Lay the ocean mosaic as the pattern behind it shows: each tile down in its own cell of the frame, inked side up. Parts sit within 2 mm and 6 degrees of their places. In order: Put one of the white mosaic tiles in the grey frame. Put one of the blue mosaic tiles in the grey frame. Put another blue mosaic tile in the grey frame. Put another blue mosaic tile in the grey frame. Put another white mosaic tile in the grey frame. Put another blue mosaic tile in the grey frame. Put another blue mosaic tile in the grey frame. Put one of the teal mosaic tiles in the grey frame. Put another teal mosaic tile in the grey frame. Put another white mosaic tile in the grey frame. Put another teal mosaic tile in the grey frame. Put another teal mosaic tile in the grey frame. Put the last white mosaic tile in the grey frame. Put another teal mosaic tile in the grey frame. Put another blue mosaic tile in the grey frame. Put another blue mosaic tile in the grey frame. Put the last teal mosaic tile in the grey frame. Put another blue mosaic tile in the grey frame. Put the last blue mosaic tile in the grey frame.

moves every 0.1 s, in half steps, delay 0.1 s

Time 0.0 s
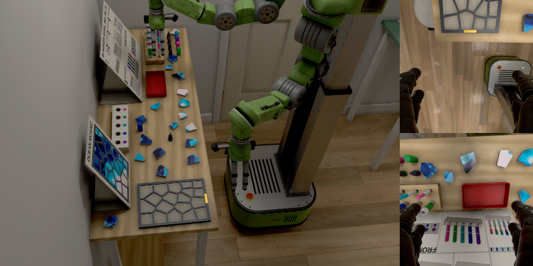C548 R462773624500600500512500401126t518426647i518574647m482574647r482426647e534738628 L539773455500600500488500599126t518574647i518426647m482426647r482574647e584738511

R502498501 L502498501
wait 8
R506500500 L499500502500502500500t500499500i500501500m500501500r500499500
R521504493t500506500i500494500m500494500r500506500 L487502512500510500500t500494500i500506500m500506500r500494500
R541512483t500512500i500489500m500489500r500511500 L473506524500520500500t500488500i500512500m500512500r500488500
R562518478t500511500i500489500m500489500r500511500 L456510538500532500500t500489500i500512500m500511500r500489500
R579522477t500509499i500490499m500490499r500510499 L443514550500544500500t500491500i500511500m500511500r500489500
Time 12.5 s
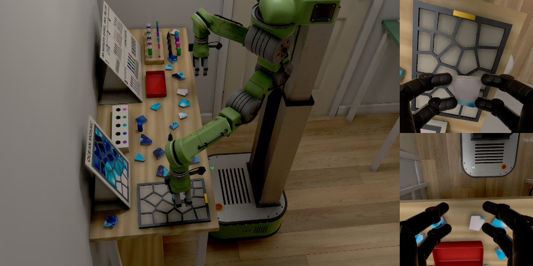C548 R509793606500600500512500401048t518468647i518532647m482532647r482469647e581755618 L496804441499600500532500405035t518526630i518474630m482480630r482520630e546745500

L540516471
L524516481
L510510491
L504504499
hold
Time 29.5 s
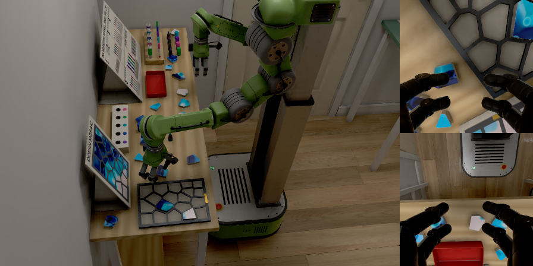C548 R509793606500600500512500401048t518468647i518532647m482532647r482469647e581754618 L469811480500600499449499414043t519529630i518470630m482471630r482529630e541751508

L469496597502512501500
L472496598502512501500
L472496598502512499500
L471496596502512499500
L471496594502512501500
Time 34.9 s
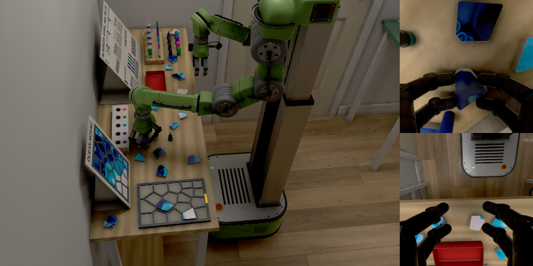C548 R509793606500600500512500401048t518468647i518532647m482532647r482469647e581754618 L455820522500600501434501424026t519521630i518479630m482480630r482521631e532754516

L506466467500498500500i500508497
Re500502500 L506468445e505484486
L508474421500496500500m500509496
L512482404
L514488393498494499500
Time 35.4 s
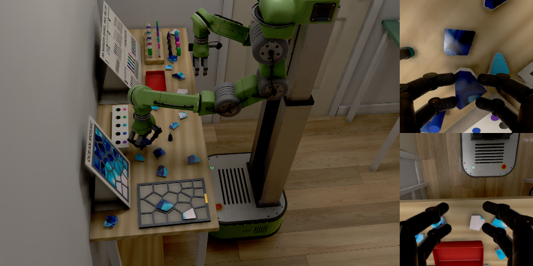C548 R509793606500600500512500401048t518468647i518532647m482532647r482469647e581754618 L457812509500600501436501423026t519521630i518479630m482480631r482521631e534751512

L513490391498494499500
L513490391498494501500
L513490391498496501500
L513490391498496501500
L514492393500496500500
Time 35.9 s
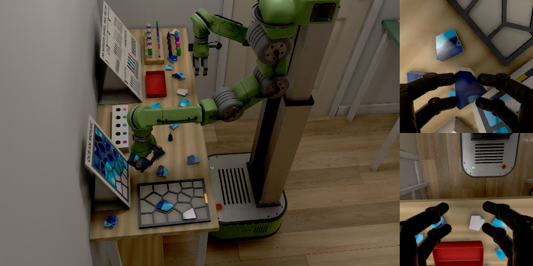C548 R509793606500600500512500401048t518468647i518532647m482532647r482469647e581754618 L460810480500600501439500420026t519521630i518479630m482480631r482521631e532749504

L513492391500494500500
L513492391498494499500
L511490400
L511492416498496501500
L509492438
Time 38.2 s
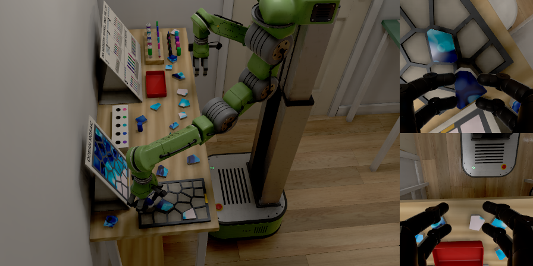C548 R509793606500600500512500401048t518468647i518532647m482532647r482469647e581754618 L464815444500600501444501417026t519521630i518479630m482480631r482521631e525747490

L502528501
L502518501
L503510503
L501504502
L501504502t500497498i500507497m500507497r500491496
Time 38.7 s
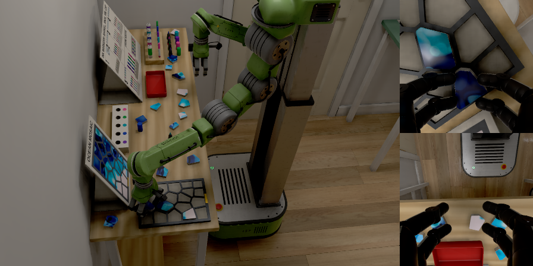C548 R509793606500600500512500401048t518468647i518532647m482532647r482469647e581754618 L464820444500600500443500418026t519521630i518479630m482480631r482521631e525748490

Lt500499499i500502499m500502499r500497498
L502500501t500501500i500499500m500499500r500501500
Lt500502500
Lt500503500i500497500m500497500r500502500
Lt500503500i500497500m500497500r500503500
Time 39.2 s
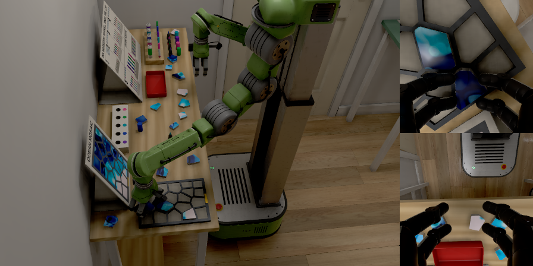C548 R509793606500600500512500401048t518468647i518532647m482532647r482469647e581754618 L464820444500600500443500418030t519523630i518477630m482478631r482522631e525749490

Li500497500m500497500r500503500
Lm500497500
hold
Lt499501501
hold
L501492502
L502484501
L502474501
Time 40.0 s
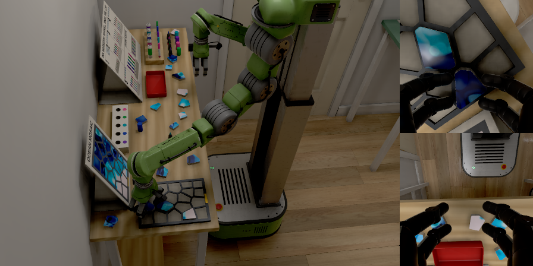C548 R509793606500600500512500401048t518468647i518532647m482532647r482469647e581754618 L464819444500600500443500418035t518526631i518475630m482475631r482525631e526748490

L502468499
L500466500
L501470502
L502478501
L502486501
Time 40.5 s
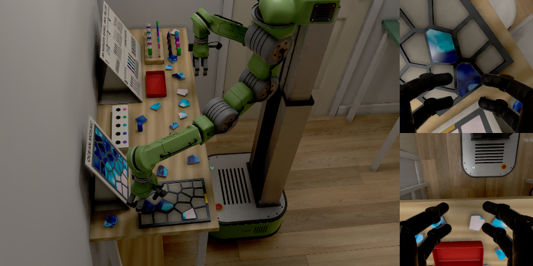C548 R509793606500600500512500401048t518468647i518532647m482532647r482469647e581754618 L464812444500600500443500418035t518526631i518475630m482475631r482525631e526746490

L502492501
hold
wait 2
Lt500496502i500501503m500501502r500499502
Lt500481508i500505512m500505511r500495511
Lt500463510i500510520m500510520r500490520
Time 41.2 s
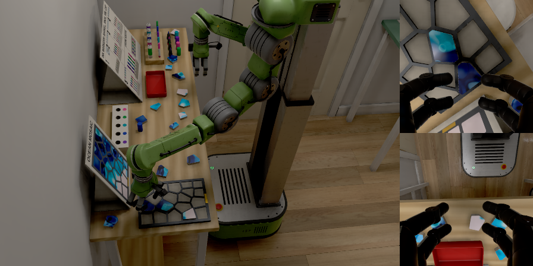C548 R509793606500600500512500401048t518468647i518532647m482532647r482469647e581754618 L464811444500600500443500418032t518523632i518475632m482475632r482525632e526746490

Lt500450503i500509520m500509521r500491521
Lt500452491i500514511m500514512r500487512
Li500510504m500511504r500490504
Lt500482488i500515500m500507500r500494500
Lt500490493i500512499m500503499r500497499
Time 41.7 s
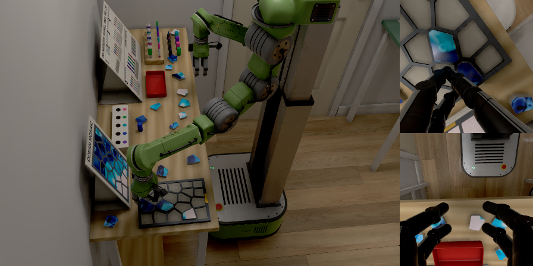C548 R509793606500600500512500401048t518468647i518532647m482532647r482469647e581754618 L464811444500600500443500418000t518475642i518466657m482488656r482513656e526746490

Lt497499499i500526491m500508492r500492492
Lt488509502i500527474m500505477r500494476
Lt486516503i500525457m500499460r500501460
Lt487519502i500518459m500496464r500504464
Li500506473m500496475r500503476
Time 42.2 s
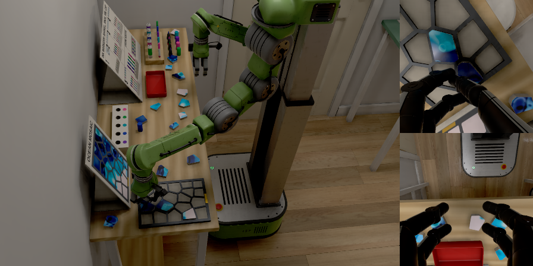C548 R509793606500600500512500401048t518468647i518532647m482532647r482469647e581754618 L464811444500600500443500418000t504489646i518490629m482494625r482507625e526746490

Lt497506500i500497491m500497490r500503491
Lt498504500i500496497m500497497r500502496
Li500498496m500498499r500502498
L500490506m500499499
L498476515500498500500
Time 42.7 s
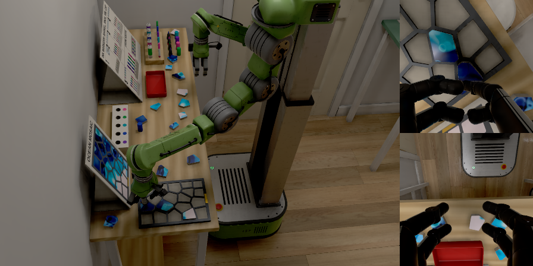C548 R509793606500600500512500401048t518468647i518532647m482532647r482469647e581754618 L464811444500600500443500418000t500500647i518489609m482489609r482511608e526746490

L493468535
L489470561500496500500
L485478585502494499500
L481484600502494499500
L477490609500494500500
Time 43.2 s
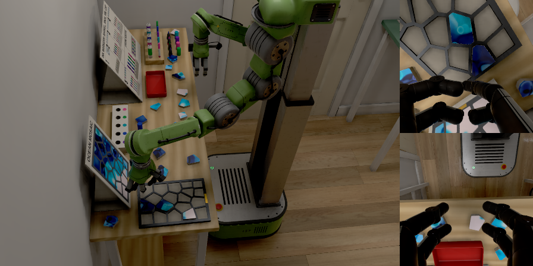C548 R509793606500600500512500401048t518468647i518532647m482532647r482469647e581754618 L460804459500600500446500416000t500500647i518489608m482489608r482511608e528746498

L475496612500494500500
L475498612502494499500
L477498611502496499500
L477496611502496499500
L477496611502494501500
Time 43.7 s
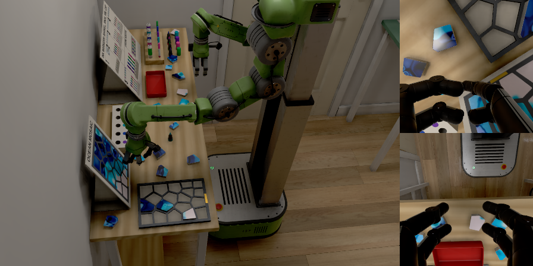C548 R509793606500600500512500401048t518468647i518532647m482532647r482469647e581754618 L454803488500600499450500413000t500500647i518489608m482489608r482511608e528749508

L475496612502494501500
L477496611502494499500
L477496611502494499500
L477496611501494502500
L475498612501494502500
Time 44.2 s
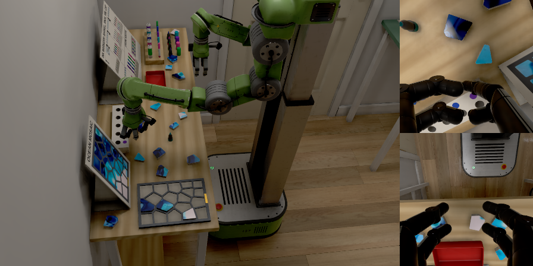C548 R509793606500600500512500401048t518468647i518532647m482532647r482469647e581754618 L447803518501600500456500410000t500500647i518489608m482489608r482511608e523749517

L475498612502494501500
L479500601502494499500
L483506585
L487510561502498501500
L494514539502498501500
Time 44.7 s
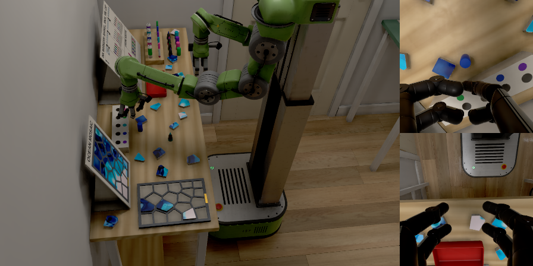C548 R509793606500600500512500401048t518468647i518532647m482532647r482469647e581754618 L441804544501600499460500409000t500500647i518489608m482489608r482511608e515747526

L499514519495498505500
L500512508484500510500
L503512503476500512500
L502510501472500513500
L502510501472500511500
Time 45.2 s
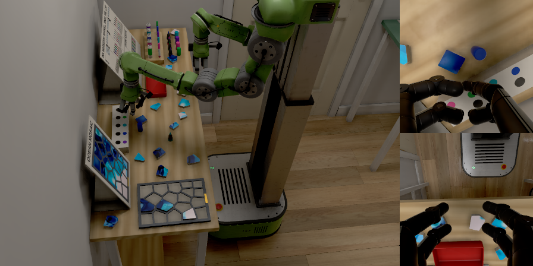C548 R509793606500600500512500401048t518468647i518532647m482532647r482469647e581754618 L440807548494599487461486409000t500500647i518489608m482489608r482511608e517748531

L502512501472500511500
L503512503472500513500
L505512503472500513500
L504508501478500510500
hold
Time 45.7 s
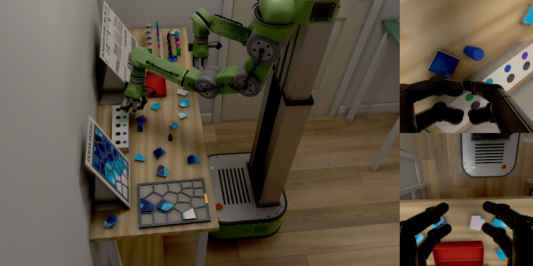C548 R509793606500600500512500401048t518468647i518532647m482532647r482469647e581754618 L440811548484592463464460416000t500500647i518489608m482489608r482511608e519750536

L502500499
hold
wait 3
L503500497
L503500495
L503500497498500501500
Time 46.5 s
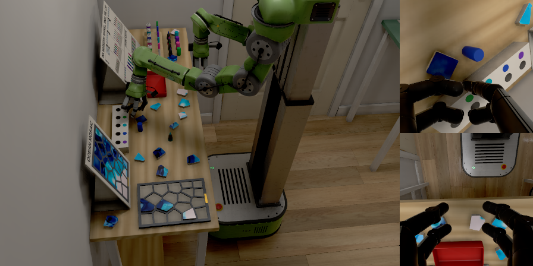C548 R509793606500600500512500401048t518468647i518532647m482532647r482469647e581754618 L441811548483590461464457417000t500500647i518489608m482489608r482511608e519750536

hold
L502498499500500500500
L501500498
L501510498
L502520499
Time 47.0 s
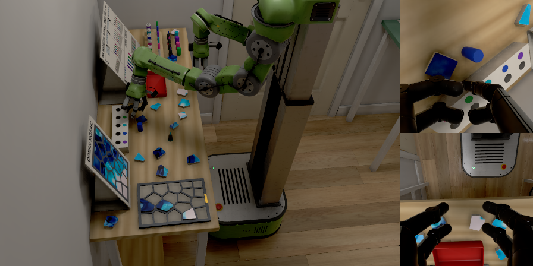C548 R509793606500600500512500401048t518468647i518532647m482532647r482469647e581754618 L441811548483590460464457417000t500500647i518489608m482489608r482511608e519750536

L502524499
L504526499
L502522499
L504514501
L511506503
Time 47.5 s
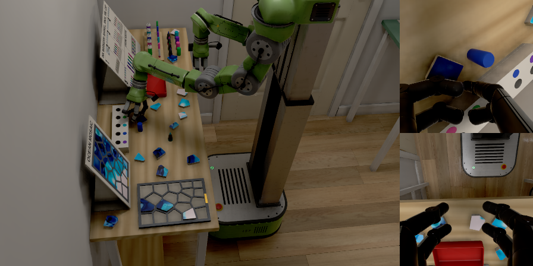C548 R509793606500600500512500401048t518468647i518532647m482532647r482469647e581754618 L440818548483590460465457417000t500500647i518489608m482489608r482511608e518751537

L520502507
L525500510
L528498511
L525498510
L520500507
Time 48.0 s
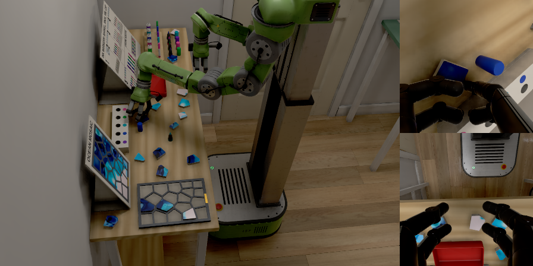C548 R509793606500600500512500401048t518468647i518532647m482532647r482469647e581754618 L446818550483590460464457417000t500500647i518489608m482489608r482511608e523753536

L514500507
L509498504
L502492499
L497486497
L497472497
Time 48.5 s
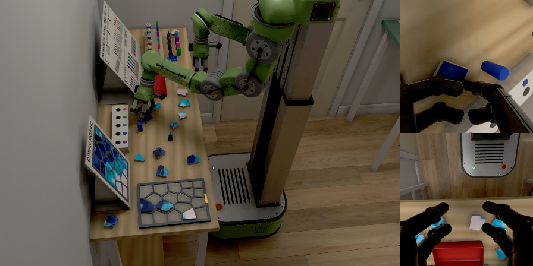C548 R509793606500600500512500401048t518468647i518532647m482532647r482469647e581754618 L448818551483590460464457417000t500500647i518489608m482489608r482511608e524753536

L499460496502500499500
L501464498511500495500
L501478496522500490500
L501486496528500489500
L499486496528500489500
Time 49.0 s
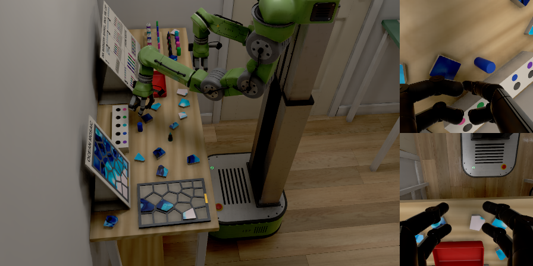C548 R509793606500600500512500401048t518468647i518532647m482532647r482469647e581754618 L447810551487595470463467413000t500500647i518489608m482489608r482511608e524752533

L501488496528500489500
L499486496528500489500
L501488496528500487500
L501486498526496489500
L504492499517482494500
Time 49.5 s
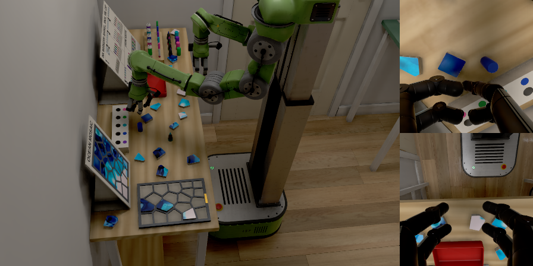C548 R509793606500600500512500401048t518468647i518532647m482532647r482469647e581754618 L448808551498600495461494408000t500500647i518489608m482489608r482511608e521751528

L509496502508464498500
L514500505502448499500
L518500506500440500500
L518500506500436500500
L516500506500436500500
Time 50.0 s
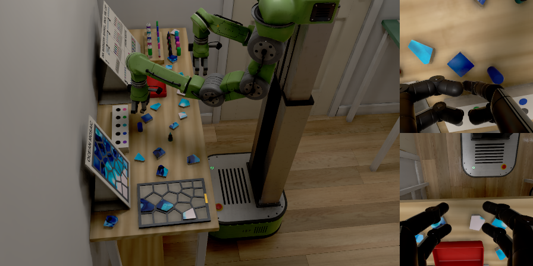C548 R509793606500600500512500401048t518468647i518532647m482532647r482469647e581754618 L450807552500600500500500400000t500500647i518489608m482489608r482511608e523753527

L516502506499436498500
L516502506499438498500
L514500505500446500500
L514500505500456500500
L509498504500468500500
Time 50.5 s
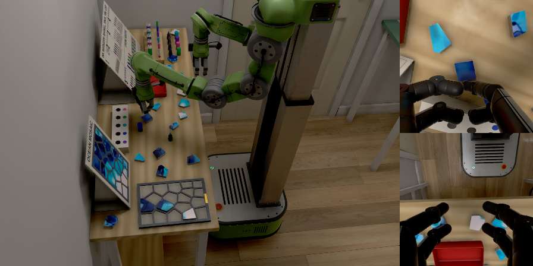C548 R509793606500600500512500401048t518468647i518532647m482532647r482469647e581754618 L454808554500600500552500415000t500500647i518489608m482489608r482511608e525755527

L505498503500478500500
L502498499500488500500
L502500499
Le506484498
Le506484498
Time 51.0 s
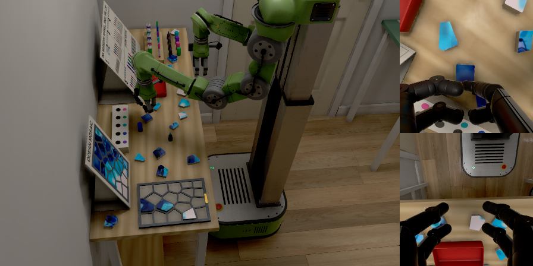C548 R509793606500600500512500401048t518468647i518532647m482532647r482469647e581754618 L454808554500600500564500423000t500500647i518489608m482489608r482511608e526755527

hold
hold
Lm500500501r500500501
Lt503510504i500497511m500497511r500503511
Lt506532507i500480531m500480531r500520531
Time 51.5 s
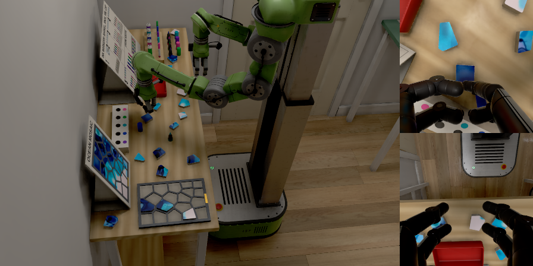C548 R509793606500600500512500401048t518468647i518532647m482532647r482469647e581754618 L454808554500600500563500423000t500503648i518488611m482488611r482512612e526754527

Lt514556504i500454537m500454537r500546537
Lt514558496i500445524m500445524r500555524
Lt509538494i500461508m500461508r500538508
Lt506520494i500479499m500479499r500521499
hold
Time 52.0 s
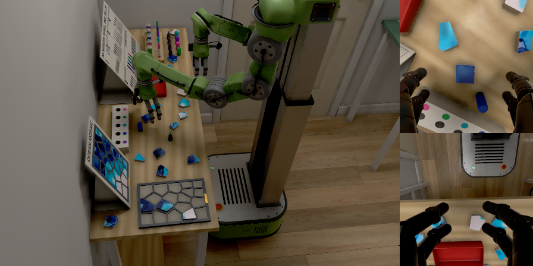C548 R509793606500600500512500401048t518468647i518532647m482532647r482469647e581754618 L454808554500600500563500423125t516571648i518430647m482429648r482570648e526754527

Lr500504499
L502500499t501497500i500503500m500502500r500498500
L504508499t500490500i500509500m500508500r500492500
L504514499501500502500t500487500i500512500m500511500r500489500
L502512499t500490499i500511499m500510499r500490499
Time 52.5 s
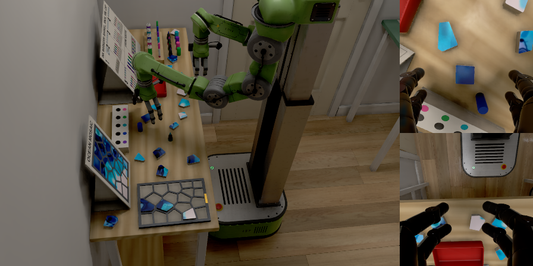C548 R509793606500600500512500401048t518468647i518532647m482532647r482469647e581754618 L455809554500600500563500423112t519564647i518436647m482434647r482566647e526755527

Lt500493499i500511499m500510499r500490499
Lt500495500i500511500m500511500r500489500
Lt500495500i500513500m500512500r500488500
Lt500495500i500513497m500512500r500488500
Lt500493500i500512492m500511495r500488495
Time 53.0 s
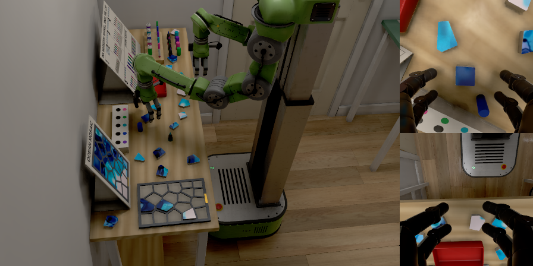C548 R509793606500600500512500401048t518468647i518532647m482532647r482469647e581754618 L455810554500600500563500423083t519554646i518455646m482452647r482548647e527755527

Lt500492500i500513486m500512490r500488490
Lt500491499i500506492m500512485r500488485
Lt500491494i500504493m500504493r500496493
Lt500491491i500502496m500504494r500497494
Lt500490488m500502497
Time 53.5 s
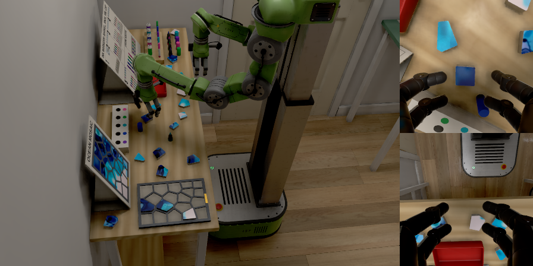C548 R509793606500600500512500401048t518468647i518532647m482532647r482469647e581754618 L455810554500600500563500423056t518539641i518468632m482466633r482534633e527755527

Lt500496494
Lt500498496
Lt500498497
L502502499t500497500i500503499m500502499r500497499
L500514500500496500500t500500501i500499500m500499500r500500499
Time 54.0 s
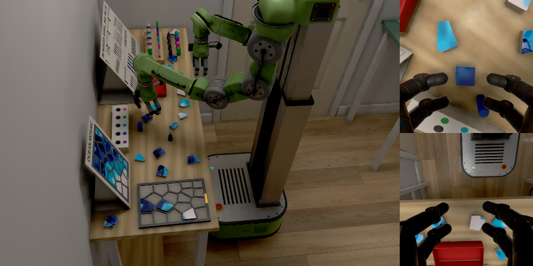C548 R509793606500600500512500401048t518468647i518532647m482532647r482469647e581754618 L455810554500600500563500423048t518533633i518469630m482469630r482532631e527755527

L498526499500494500500t500500499i500501500m500501500r500499500
L498536499500494500500i500499500m500499500r500501500
L500540500502494499500t500499497
L500538500i500499500m500499500
L502530499
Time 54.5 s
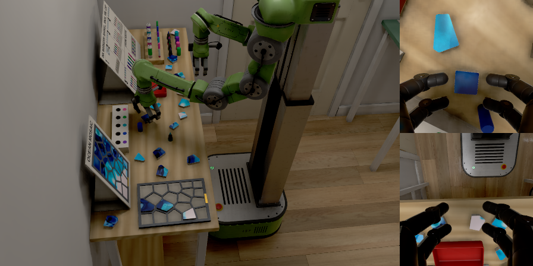C548 R509793606500600500512500401048t518468647i518532647m482532647r482469647e581754618 L454819555501600500567500426047t518532631i518469630m482468630r482531630e526757527

L502518499
L502510499
hold
hold
hold
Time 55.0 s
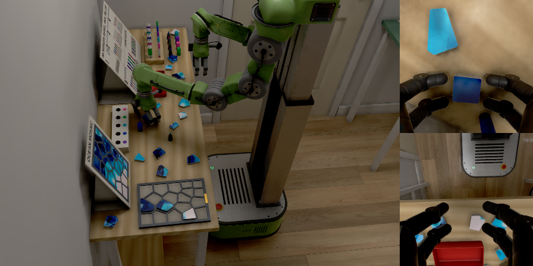C548 R509793606500600500512500401048t518468647i518532647m482532647r482469647e581754618 L454822555500600501567500426047t518532630i518468630m482468630r482532630e526758527

Lt500496500i500505500m500505500r500495500
hold
Lt500496500i500505500m500505500r500495500
Lt500495500i500505500m500505500r500495500
Li500505500m500505500r500495500
Lt500497500i500505500m500505500r500495500
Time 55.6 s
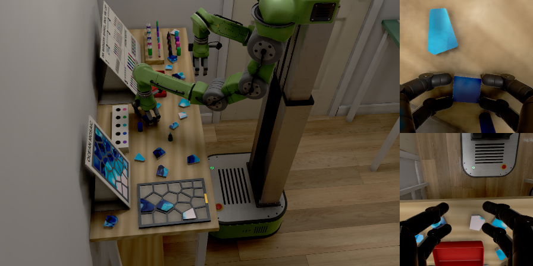C548 R509793606500600500512500401048t518468647i518532647m482532647r482469647e581754618 L454822555500600501567500426033t518525631i518476630m482475631r482525631e526758527

Lt500503500i500505500m500499500r500501500
Lt500501499i500502499m500502499r500498499
Lt500498499i500504498m500506498r500494498
Li500504498m500506498r500493498
hold
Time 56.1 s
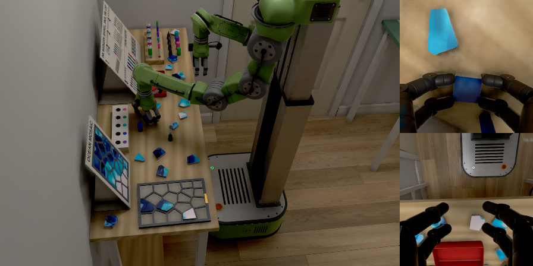C548 R509793606500600500512500401048t518468647i518532647m482532647r482469647e581754618 L454822555500600501567500426031t518526630i518479630m482476630r482524630e526758527

L504502499
Lt500497499m500506498r500494498
Li500505498r500493497
Lt500496498i500506498m500507497
L502500499i500507497m500508497r500492497
L502498499t500495498m500509496r500491496
L502490499498500501500i500508497
L502480499
L501460496500496500500
L503440489500488500500
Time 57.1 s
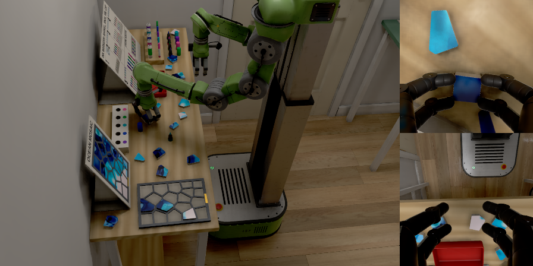C548 R509793606500600500512500401048t518468647i518532647m482532647r482469647e581754618 L454819554500600500567500426031t518525630i518479630m482476630r482524630e526757527

L504428468500482500500
L507428440500478500500
L509444415499476498500
L511466400499476498500
L512484394499476498500
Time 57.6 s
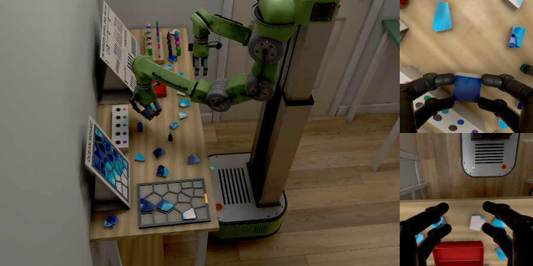C548 R509793606500600500512500401048t518468647i518532647m482532647r482469647e581754618 L455803541500600500579501439031t518525630i518479630m482476630r482524630e529755521

L511494390499476498500
L511498390498474499500
L511500390498474501500
L511498390498476501500
L513500389498476499500
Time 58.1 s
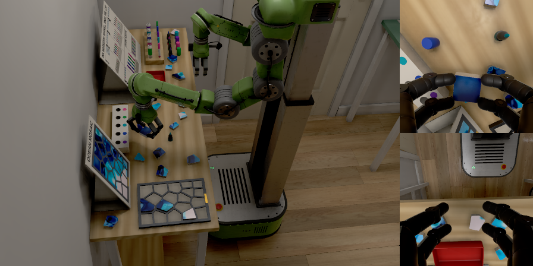C548 R509793606500600500512500401048t518468647i518532647m482532647r482469647e581754618 L457802512499600501591501459031t518525630i518479630m482476630r482524630e533756513

L513500391498476499500
L511500392498474501500
L511498392498474501500
L511498392500476500500
L511498390498476501500
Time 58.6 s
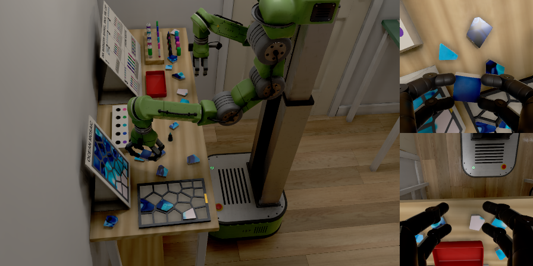C548 R509793606500600500512500401048t518468647i518532647m482532647r482469647e581754618 L460802483500600501598500480031t518525630i518479630m482476630r482524630e532755505

L511500390498476499500
L511498392498476499500
L511498392498476501500
L512500394498476501500
L512502394498476501500
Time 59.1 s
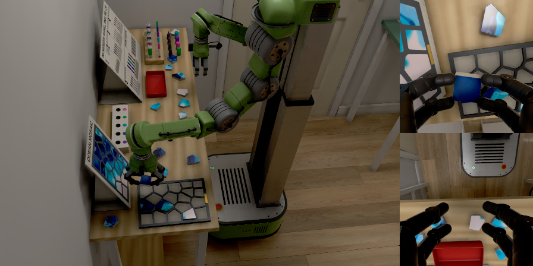C548 R509793606500600500512500401048t518468647i518532647m482532647r482469647e581754618 L463802454500600501600500502031t518525630i518479630m482476630r482524630e526752493

L510506404498478501500
L508510421498480501500
L506514445498486501500
L504518468498490501500
L503514487
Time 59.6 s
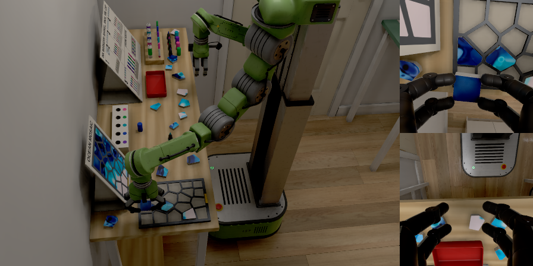C548 R509793606500600500512500401048t518468647i518532647m482532647r482469647e581754618 L464806433501600501598499519031t518525630i518479630m482476630r482524630e522749482

L501504498499498502500
hold
L501498504498500501500
hold
hold
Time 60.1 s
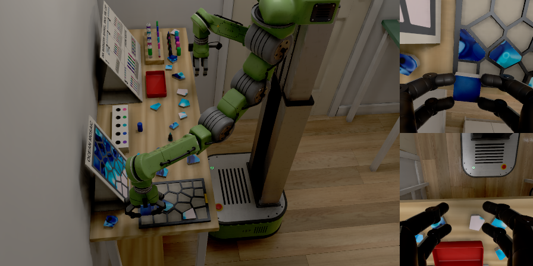C548 R509793606500600500512500401048t518468647i518532647m482532647r482469647e581754618 L465807432500600500598500521031t518525630i518479630m482476630r482524630e522750482

hold
hold
L501496504
hold
L501498504
hold
